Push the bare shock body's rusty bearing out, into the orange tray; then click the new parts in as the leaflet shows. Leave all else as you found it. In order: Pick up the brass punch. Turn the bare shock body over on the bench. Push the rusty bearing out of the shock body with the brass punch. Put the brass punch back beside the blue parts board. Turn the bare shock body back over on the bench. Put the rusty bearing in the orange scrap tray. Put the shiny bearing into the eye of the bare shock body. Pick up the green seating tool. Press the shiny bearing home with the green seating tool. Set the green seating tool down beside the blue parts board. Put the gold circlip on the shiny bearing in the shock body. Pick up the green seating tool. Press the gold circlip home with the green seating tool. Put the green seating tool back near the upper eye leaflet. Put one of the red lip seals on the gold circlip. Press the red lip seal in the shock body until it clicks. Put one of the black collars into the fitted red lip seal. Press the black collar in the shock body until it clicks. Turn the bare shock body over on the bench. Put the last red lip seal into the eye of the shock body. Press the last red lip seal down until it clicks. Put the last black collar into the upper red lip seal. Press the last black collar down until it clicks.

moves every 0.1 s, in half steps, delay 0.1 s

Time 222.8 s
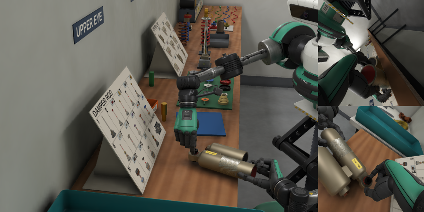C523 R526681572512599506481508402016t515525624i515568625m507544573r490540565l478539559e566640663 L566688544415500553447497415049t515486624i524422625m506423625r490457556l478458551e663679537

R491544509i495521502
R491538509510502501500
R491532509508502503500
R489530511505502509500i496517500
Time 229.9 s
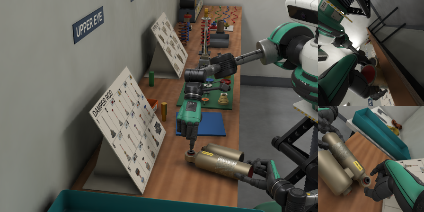C523 R527673572500600500479500402023t515524624i514582627m506543574r490540566l479539560e563641672 L563688544415501552448498415049t514486624i524422625m506423626r490457556l478458551e663679537

R500428502i501496499 L466500531498502496500e470504514
R498444500i500497500 L460500533497502494500
R500462500 L460500533497502494500
R500478500 L462500531499502494500
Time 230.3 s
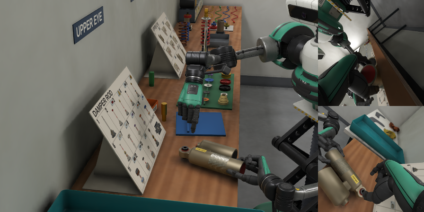C523 R527659572500600500479500402032t515515624i515580625m506543574r490540566l479539560e562633670 L557688550416504554446499416049t514486624i523422625m506423626r490457556l478458551e657680539

L467500528499500496500
L475500523
L484498516498500498500
L491500509
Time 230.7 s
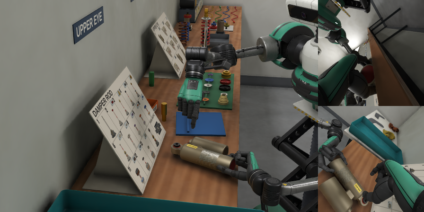C523 R527656572500600500479500402032t515514624i515580625m506543574r490540566l479539560e562632670 L550688556417506555445502416049t513486624i523422625m506422626r490457556l478458551e652680541

hold
L498500502t503457486m500519495
hold
hold
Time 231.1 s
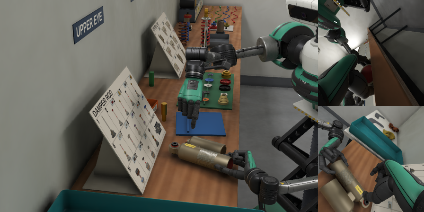C523 R527656572500600500479500402032t515514624i515580625m506543574r490540566l479539560e562632670 L550688556417507555445502416049t513486624i523422625m506423626r490457556l478458551e651680541

L500498500500500500500
hold
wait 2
L500496500500500500500
hold
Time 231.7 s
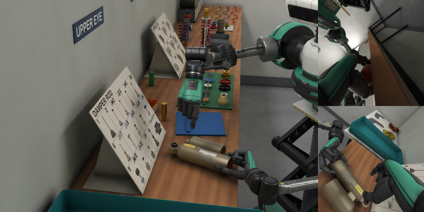C523 R527656572500600500479500402032t515514624i515580625m506543574r490540566l479539560e562632670 L549688556417507555445503416049t513486624i523422625m507423626r490457556l478458551e651680541

L500498502t504457486
hold
L500496502500500500500
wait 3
L500498500t504465491i498519496m500516496
Lt501486498i499507499m500506499
Lt500501500i500499500m500499500
L500500502
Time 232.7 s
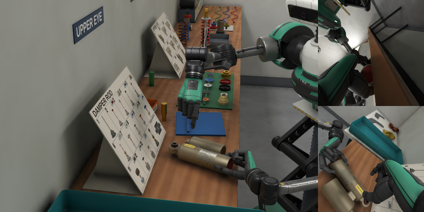C523 R527656572500600500479500402032t515514624i515580625m506543574r490540566l479539560e562632670 L549688556416506555445503416051t514487624i524421625m507422626r490457556l478458551e651680541

Lt499501500i499498500m500498500
Lt499501500i499498500m500498500
Lt500504500i500495500m500495500r500501501l500500501
Lt501509499i500490500m500491499r500502504l501502503
Lt501510500i501488500m500489500r500501503l500501503
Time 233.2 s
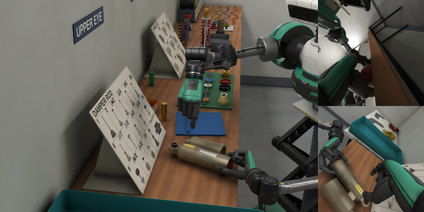C523 R527656572500600500479500402032t515514624i515580625m506543574r490540566l479539560e562632670 L549688556416506555445503416060t513491624i523416625m507417626r490457556l478458552e651680541

Lt501506500i500492500r500502506l501502505
Li500498500m499497500r500501504l500500503
Lt501499500i500502500r500500504l500500503
Lr500500502l500500502
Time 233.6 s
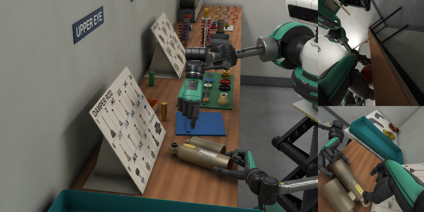C523 R527656572500600500479500402032t515514624i515580625m506543574r490540566l479539560e562632670 L549688556416506555445503416076t514499624i523407625m506408626r490459562l478460557e651680541

Lr500500502
Lr500500502l501500501
Lr500500502l501500501
hold
L504500499498500500500r500501501l500501501
L510500497496500501500
